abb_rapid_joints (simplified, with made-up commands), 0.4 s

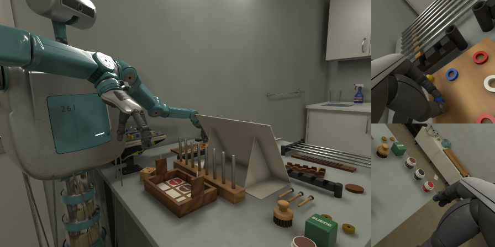R joints 102 16 -98 120 -123 92 -74, 409 -5 274, 0 0 -100, 100 0 0, 96, tips 15 -12 123, 21 106 124, 4 106 125. L joints -21 46 58 45 36 -42 16, 77 840 27, 0 1 -100, -13 -99 -1, 1, tips 15 -34 125, 17 -57 126, 6 -43 71. Torso joints 375. Base. Camera 870 -340 416, -62 76 -18, 78 63 -4
T_ROB_R: MoveAbsJ [101.6,15.6,-97.7,120.4,-122.6,91.6,-73.7], v10, fine, tool0;
T_ROB_R: g_MoveTo 96.0;
T_ROB_R: Set_thumb [15.0,-12.0,123.1];
T_ROB_R: Set_index [21.2,105.6,124.3];
T_ROB_R: Set_middle [4.0,106.3,125.3];
T_ROB_L: MoveAbsJ [-20.7,46.5,58.4,45.3,36.0,-42.2,16.4], v10, fine, tool0;
T_ROB_L: g_MoveTo 1.0;
T_ROB_L: Set_thumb [15.2,-34.3,124.6];
T_ROB_L: Set_index [16.6,-57.3,125.7];
T_ROB_L: Set_middle [6.3,-43.3,71.3];
Set_torso [375.4];
Set_base [0.0,0.0,0.0];

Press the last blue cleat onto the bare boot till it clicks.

T_ROB_L: MoveAbsJ [-20.6,46.5,58.3,45.0,36.1,-42.1,16.3], v10, fine, tool0;
T_ROB_L: g_MoveTo 0.2;
T_ROB_L: Set_thumb [15.2,-41.1,122.6];
T_ROB_L: Set_index [16.3,-52.3,123.7];
T_ROB_L: Set_middle [6.4,-43.5,66.0];
Set_base [0.0,-0.2,0.0];
